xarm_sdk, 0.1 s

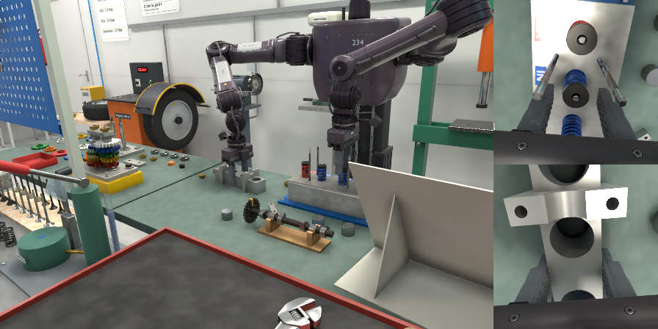R 374 -297 887, 0 1 -100, -99 17 0, 46. L 360 90 992, 0 1 -100, 100 0 0, 45. Base. Camera 1321 496 1360, -74 -59 -32, -61 79 -5
right.set_servo_cartesian([374.2, -296.8, 887.3, 180.0, 0.4, -99.7])
right.set_gripper_position(354)
left.set_servo_cartesian([360.1, 90.0, 992.0, -180.0, -0.4, 89.8])
left.set_gripper_position(347)
base.move(0.0, 0.0, 0.0)

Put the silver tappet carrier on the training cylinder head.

right.set_servo_cartesian([374.8, -294.8, 893.3, 179.9, 0.5, -99.7])
right.set_gripper_position(276)
left.set_servo_cartesian([360.2, 89.7, 1004.4, -180.0, -0.4, 89.8])
base.move(0.1, 0.2, 0.0)
